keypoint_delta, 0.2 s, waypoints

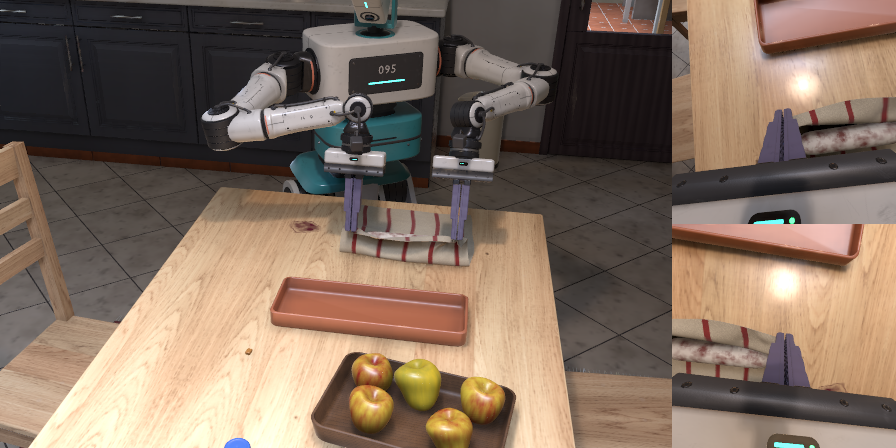R 40 784 1458, -5 97 -24, -98 0 18, 2. L 269 782 1415, -8 89 -44, -98 0 18, 2. Base. Camera 867, 0 47 88, 100 -1 0

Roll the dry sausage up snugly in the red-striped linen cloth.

R507498533500500501500500501 L508498536495500502504500500 B500500500
